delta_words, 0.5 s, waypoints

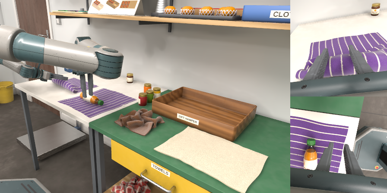R -291 417 1097, 0 100 0, -65 0 -76, 28. L -577 466 1551, 62 34 70, 75 0 -67, 56. Base. Camera 529, 1 36 93, 100 -3 0

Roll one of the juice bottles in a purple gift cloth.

R right 0 L right 6 down 3 away 7 tipaway 0 B499499500
